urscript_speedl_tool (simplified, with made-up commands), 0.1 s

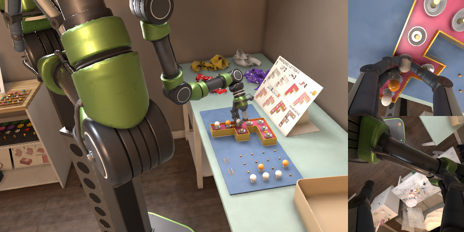R -219 136 431, 0 100 0, 89 0 -45, 126, tips 0 -75 146, 12 74 147, -12 74 147. L 264 857 1178, -1 100 2, 42 2 -91, 15, tips 0 15 143, 12 -16 146, -12 -16 146. Base. Camera 1736, -5 56 83, 100 9 0

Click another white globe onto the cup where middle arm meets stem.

right: speedl(in_tool([0.000, 0.000, 0.000, 0.00, 0.00, 0.00]), a=5)
right: rq_move(0)
right: set_thumb([0.000, 0.000, 0.000])
right: set_index([0.000, 0.000, 0.000])
right: set_middle([0.000, 0.000, 0.000])
left: speedl(in_tool([-0.005, -0.003, 0.024, 0.00, 0.00, 0.00]), a=5)
left: rq_move(254)
left: set_thumb([0.000, 0.070, 0.049])
left: set_index([0.000, -0.071, 0.039])
left: set_middle([0.000, -0.066, 0.033])
set_base([0.000, 0.000, 0.00])
